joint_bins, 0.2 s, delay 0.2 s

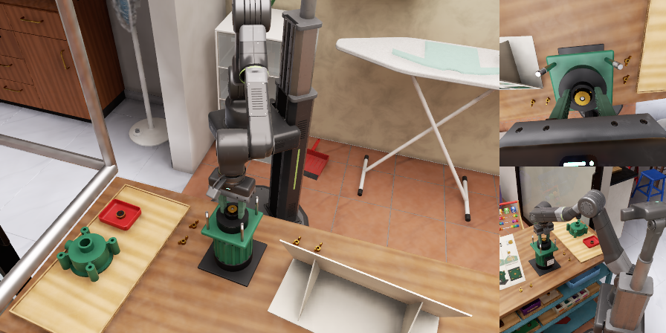R joints -71 42 71 0 67 27, 302 514 209, 0 0 -100, 70 -71 0, 41. Torso joints 483. Base. Camera 552 1203 1037, -29 -68 -67, -92 38 2

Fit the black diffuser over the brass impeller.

128 128 128 128 128 128 132 128 128 128 128
